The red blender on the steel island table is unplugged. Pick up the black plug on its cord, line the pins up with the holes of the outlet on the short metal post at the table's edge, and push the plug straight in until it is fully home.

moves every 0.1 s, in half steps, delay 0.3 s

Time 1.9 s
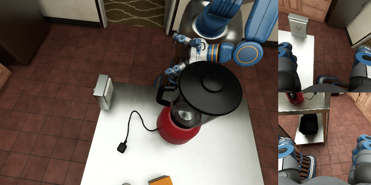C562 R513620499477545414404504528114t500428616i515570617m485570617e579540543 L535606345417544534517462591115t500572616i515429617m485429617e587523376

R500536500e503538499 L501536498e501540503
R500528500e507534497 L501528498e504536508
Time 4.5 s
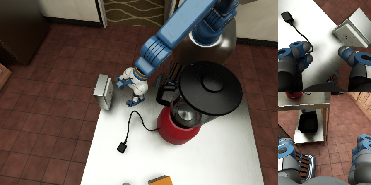C562 R513632498477545414404504528114t500428616i515570617m485570617e581554543 L490632316460589481436487576049t500536615i515465617m485465617e567547370

L492538408486468481500
L495538410487472484500t500502500
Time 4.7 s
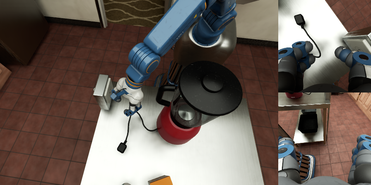C562 R512632499477545414404504528114t500428616i515570617m485570617e581554543 L488635306471592473426496567040t500532615i515469616m485469616e559552369

L500536421489480488500
L503532435493488493500
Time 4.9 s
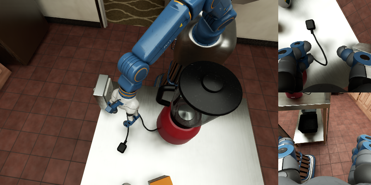C562 R512632499477545414404504528114t500428616i515570617m485570617e581554543 L486639296481592465418505557047t500536616i515466617m485466617e550560367

L503524452
L505516467
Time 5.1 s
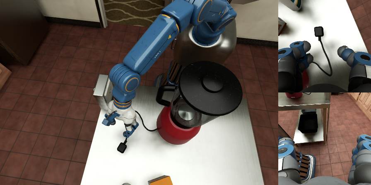C562 R512632499477545414404504528114t500428616i515570617m485570617e581554543 L485643287490591459414512549049t500537616i515465618m485465618e543571364

L504508483500500500500
hold
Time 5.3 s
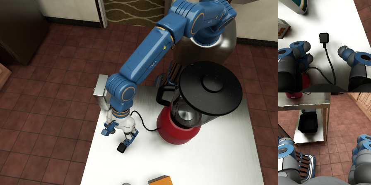C562 R512632498477545414404504528114t500428616i515570617m485570617e581554543 L485646281493590457412515546049t500537616i515465618m485465618e540580361

hold
hold
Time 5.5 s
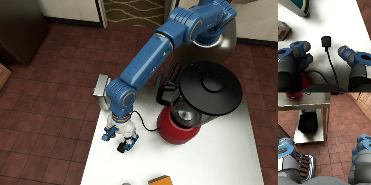C562 R512632498477545414404504528114t500428616i515570617m485570617e580554543 L486648278493590457412515546050t500537616i515465618m485465618e540585358

hold
L501510498498500499500
L501522496497502501500
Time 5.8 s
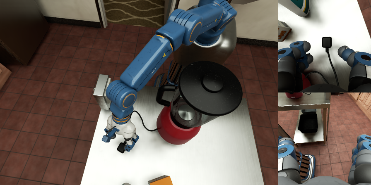C562 R512632499477545414404504528114t500428616i515570617m485570617e580554543 L485648278493590457412515546050t500537616i515465618m485465618e540586358

L500536493494504501500
L501546491492504502500
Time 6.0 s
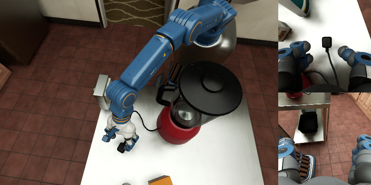C562 R512632498477545414404504528114t500428616i515570617m485570617e580554543 L486648277493590457412515546050t500537616i515465618m485465618e540586358

L502554489493504500500
L501554488494502501500
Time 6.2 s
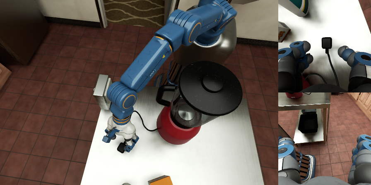C562 R512632499477545414404504528114t500428616i515570617m485570617e580554543 L485652277493589455413516546050t500537616i515465618m485465618e539587358

L499548487
L498538492
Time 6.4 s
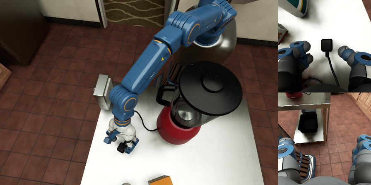C562 R512632498477545414404504528114t500428616i515570617m485570617e580554543 L486657276492588453413517547050t500537616i515465618m485465618e539588358

L501526496
L501516496
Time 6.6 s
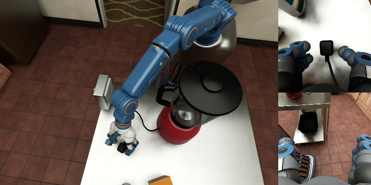C562 R512632499477545414404504528114t500428616i515570617m485570617e580554543 L486663275491587452414517547050t500537616i515465618m485465618e538591357

L499508497
hold
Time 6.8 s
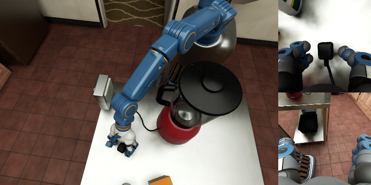C562 R512632498477545414404504528114t500428616i515570617m485570617e580554543 L485667274491587452414517547050t500537616i515465618m485465618e538595356

hold
hold
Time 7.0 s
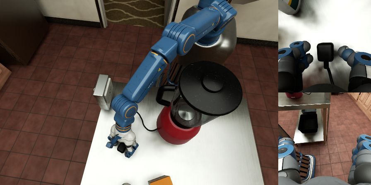C562 R512632499477545414404504528114t500428616i515570617m485570617e580554543 L485668273491587452414517547050t500537616i515465618m485465618e538597356

L501502498498502499500t500497500i500503500m500503500
L501506498497502498500t500495500i500505500m500505500
L501508498497502498500i500505500m500505500
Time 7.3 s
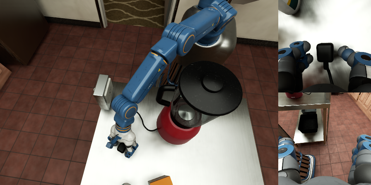C562 R512632498477545414404504528114t500428616i515570617m485570617e580554543 L485668273491587452414517547050t500537616i515465618m485465618e537597356

L501506498497502498500t500495500i500505500m500505500
L501502498t500495500i500505500m500505500
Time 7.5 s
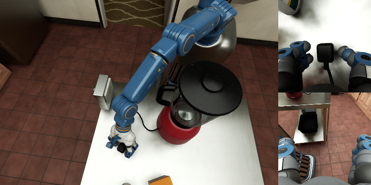C562 R512632499477545414404504528114t500428616i515570617m485570617e580554543 L485669273491587451414518548048t500536616i515466618m485466618e537597356

Lt500495500i500506500m500506500
Lt500495500i500506500m500506500
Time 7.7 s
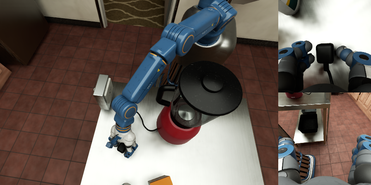C562 R512632498477545414404504528114t500428616i515570617m485570617e580554543 L485670273492586450415520548042t500533616i515469618m485469618e537598356

Lt500495500i500506500m500506500
Lt500500501i500501500m500506500
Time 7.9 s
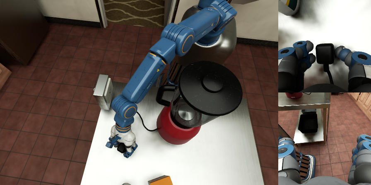C562 R512632499477545414404504528114t500428616i515570617m485570617e580554543 L485670273492586450415520548037t500531616i515471618m485471618e537598356

Lt500501500m500506500
Lt500495498i500506498m500504498
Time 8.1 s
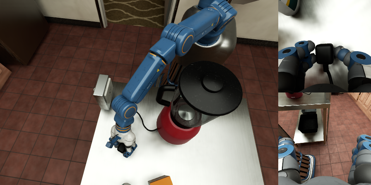C562 R512632498477545414404504528114t500428616i515570617m485570617e580554543 L485670273492586450415520548032t500528616i515473618m485474618e537598356

Lt500485493i500513495m500510495
Lt500477486i500519490m500516490
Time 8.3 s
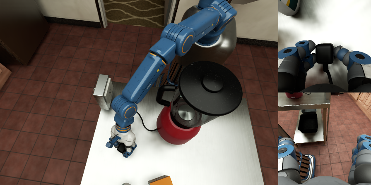C562 R512632499477545414404504528114t500428616i515570617m485570617e580554543 L485670273492586450415520548031t500528617i515474618m485476618e537598356

Lt500475485i500520489m500518490
L501498503
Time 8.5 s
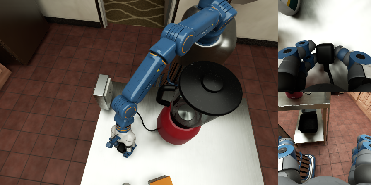C562 R512632499477545414404504528114t500428616i515570617m485570617e580554543 L485670273492586450415520548030t500528616i515475618m485478618e537598356

L500490514t500477486
L497482529500502500500
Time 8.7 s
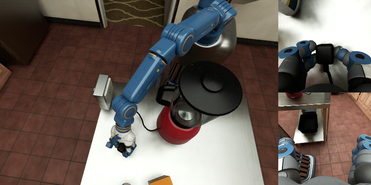C562 R512632498477545414404504528114t500428616i515570617m485570617e580554543 L485670273492586450415520548027t500527615i516476617m485478617e537598356

L496476550502510501500
L496476567502522501500e511414527
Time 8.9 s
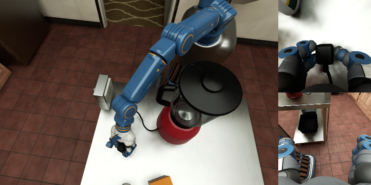C562 R512632498477545414404504528114t500428616i515570617m485570617e580554543 L485670273492586450415520548026t500526615i516476617m485478617e537598356

L501480578502538501500
L505488583502550501500
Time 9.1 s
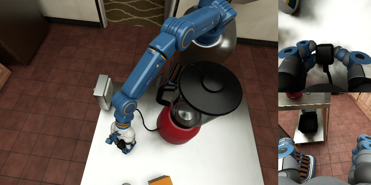C562 R512632498477545414404504528114t500428616i515570617m485570617e580554543 L485667279490586450416520551026t500526615i516476617m485478617e536589360

L509494580502554501500
L509498576502556501500
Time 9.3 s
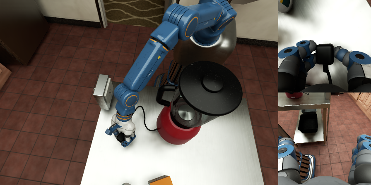C562 R512632499477545414404504528114t500428616i515570617m485570617e580554543 L484665285486586452421519558026t500526615i516476617m485478617e537584361

L511500570503556499500
L513500564503556499500
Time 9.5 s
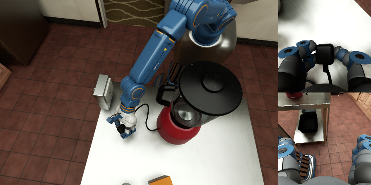C562 R512632498477545414404504528114t500428616i515570617m485570617e580554543 L485664294476586456434519573026t500526615i516476617m485478617e541574363

L514500562503556499500
L515500560503556499500
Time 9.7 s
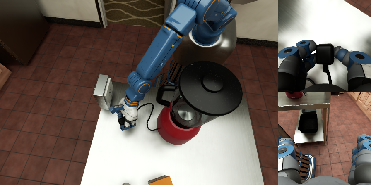C562 R512632499477545414404504528114t500428616i515570617m485570617e580554543 L486664302467586462451519585026t500526615i516476617m485478617e546568363

L513500559504554501500
L513500559504554501500
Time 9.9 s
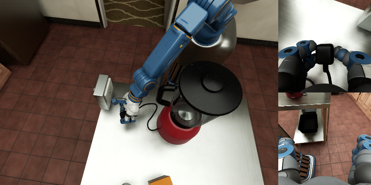C562 R512632498477545414404504528114t500428616i515570617m485570617e580554543 L487664309460587470470518594026t500526615i516476617m485478617e553565360

L515502560503556499500
L517504562503556499500
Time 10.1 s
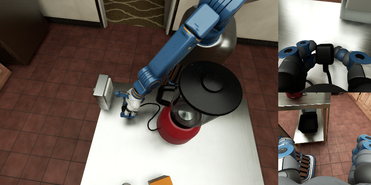C562 R512632499477545414404504528114t500428616i515570617m485570617e580554543 L489664316455587480490518598026t500526615i516476617m485478617e560563356

L517510564504554501500e550530461
L516514563504550501500e540534464
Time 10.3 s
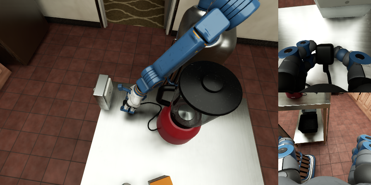C562 R512632498477545414404504528114t500428616i515570617m485570617e580554543 L490664323451587490510517598026t500526615i516476617m485478617e567564352

L513518557503540499500e525530473
L509520547503532499500e512524482
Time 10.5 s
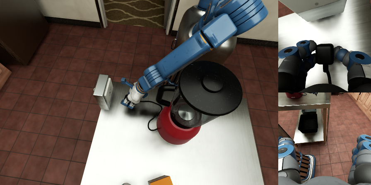C562 R512632499477545414404504528114t500428616i515570617m485570617e580554543 L491664330451587501531517594026t500526615i516476617m485478617e572565348

L507518533503520499500e503518488
L504514522500512500500
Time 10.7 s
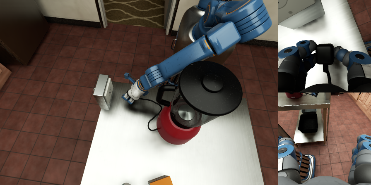C562 R513632498477545414404504528114t500428616i515570617m485570617e580554543 L493666336452587511547516587026t500526615i516476617m485478617e577569345

L502508511
Li498519490m499518489
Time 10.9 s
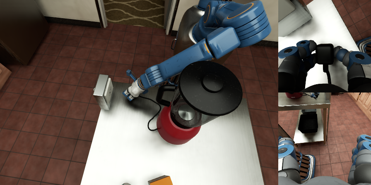C562 R512632498477545414404504528114t500428616i515570617m485570617e580554543 L494668341453587516556515581026t500526615i516476617m485478617e578571343

hold
hold
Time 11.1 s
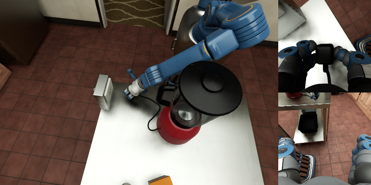C562 R512632498477545414404504528114t500428616i515570617m485570617e580554543 L494670343454587518559515579026t500526615i516476617m485478617e578572342

L503500499t500488495i499510496m500510496
Lt500499500i500501500m501500500
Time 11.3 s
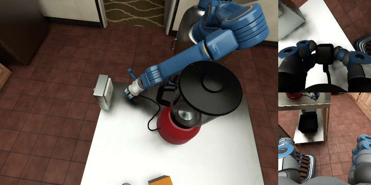C562 R512632498477545414404504528114t500428616i515570617m485570617e580554543 L494670343454587518559515579026t500526615i516476617m485478617e578572342

L500500500t500501500i500499500m500499500
L500500500t500501500i500499500m500499500
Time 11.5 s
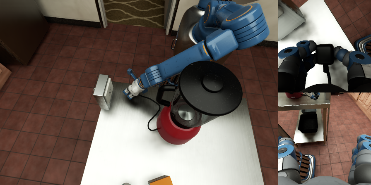C562 R512632498477545414404504528114t500428616i515570617m485570617e580554543 L494670343454587518559515579026t500526615i516476617m485478617e578573342

Lt500502499i500498499m500499499
L500500500501500498500t500502499i500498499m500498499
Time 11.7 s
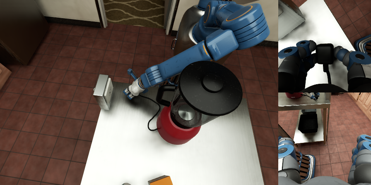C562 R512632498477545414404504528114t500428616i515570617m485570617e580554543 L494670343454587518559515579029t500527616i516475618m485477617e578573342

L500500500497498493500t500507500i499493500m500491500
L499498502490498486500t500508500m499490500
